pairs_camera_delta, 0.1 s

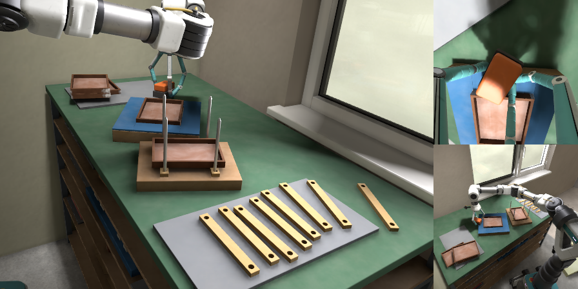R -175 -179 1301, -12 91 41, 89 27 -35, 37, tips 0 -40 198, 6 17 194, -5 17 193. Base. Camera 1290, 8 -89 -44

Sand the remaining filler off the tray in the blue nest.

position x=-3 y=+3 z=+0 rotation rx=+0.1 ry=-0.7 rz=-0.3 grip=-15 thumb thumb_x=+0 thumb_y=+34 thumb_z=-9 index index_x=-10 index_y=-20 index_z=-7 middle middle_x=+9 middle_y=-21 middle_z=-6 | base forward=+0 left=+0 turn_left=+0.0
